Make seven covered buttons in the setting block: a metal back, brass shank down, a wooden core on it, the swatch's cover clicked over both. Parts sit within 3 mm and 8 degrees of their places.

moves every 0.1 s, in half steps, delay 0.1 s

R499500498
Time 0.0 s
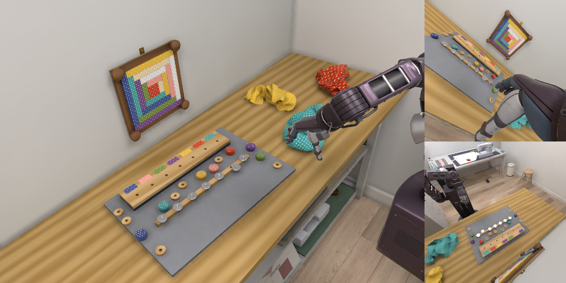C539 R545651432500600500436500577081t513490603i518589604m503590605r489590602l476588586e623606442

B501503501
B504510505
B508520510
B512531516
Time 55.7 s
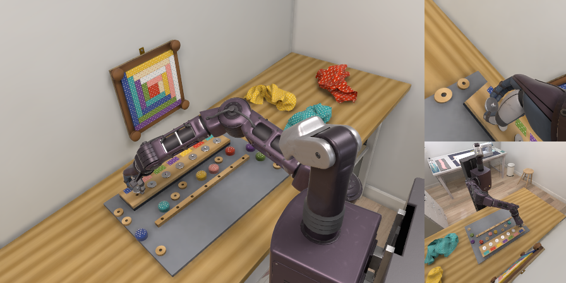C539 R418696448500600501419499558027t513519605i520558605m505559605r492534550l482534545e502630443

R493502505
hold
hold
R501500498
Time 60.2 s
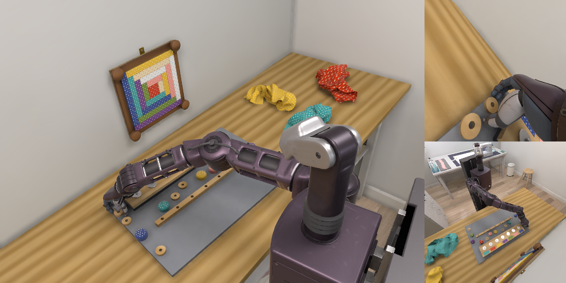C539 R402710437500600501411499545037t512514605i520564606m505564605r492534555l482533550e488647429

R498500499500504500500t501514497i499494498m500495498r500500497l501500498
R499500497500504500500t501515497i499493499m500494498
R501496498t501511498m500495499
R501476498502502501500i500495499m500495499r500500498l501500498
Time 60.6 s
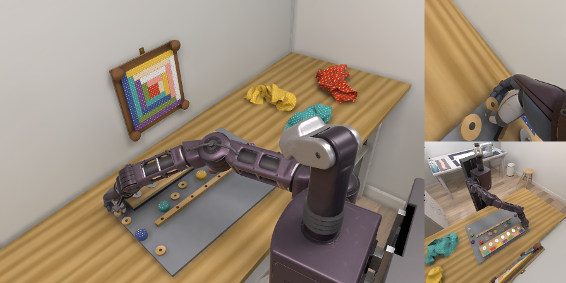C539 R402710437500600500412500547025t513522603i519559604m505559604r492534553l482533548e488647428

R503452502t500505499i500497499r500500498
R516436512i500498500r500500498l501500498
R530434524500498500500r500500498l500500498
R547448543500496500500t500507498i500498500m500495499r500500498
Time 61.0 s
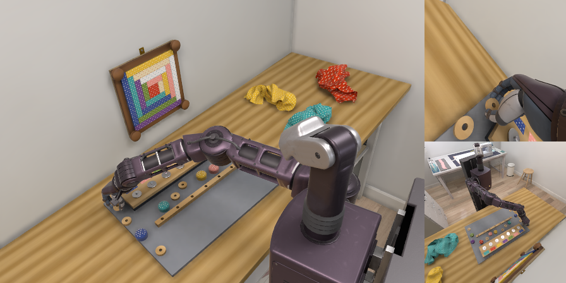C539 R403702438500600501412499548022t513523604i520557604m505559605r492534551l483533546e489641431

R558466552500496500500t500509498i500497499m500494499r500500498l500500498
R554488550500496500500t500510497i500496499r500501498l500501499e551478548
R540500535t500510498m499493498l500501499e536490533
R522504518t500511497i499496499m499492497
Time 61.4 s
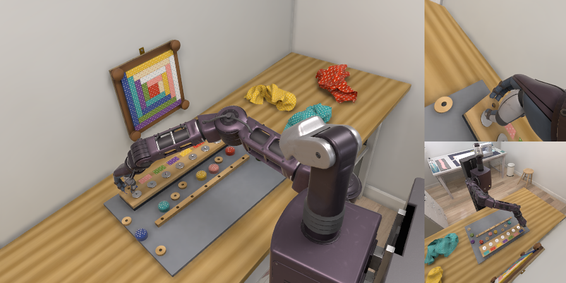C539 R413694448499600501411499546022t513523604i520556605m506559605r492534549l482533544e500635442

Rr499501499l500501499
hold
hold
R499516495
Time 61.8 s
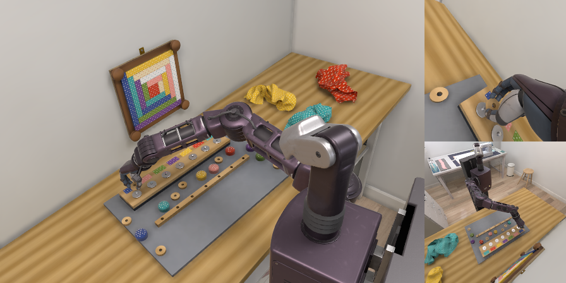C539 R416695450499600501411499545021t513524604i520556604m505559605r492535548l482534543e503635444

R498532492
R500534493
R500522496500498500500
R501514498
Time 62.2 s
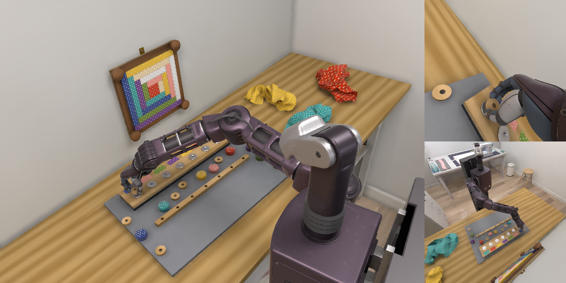C539 R415700450499600501411499545021t513524604i520556604m505559605r491535547l482534543e502638444

R501510498500500500500
R499506497
hold
hold
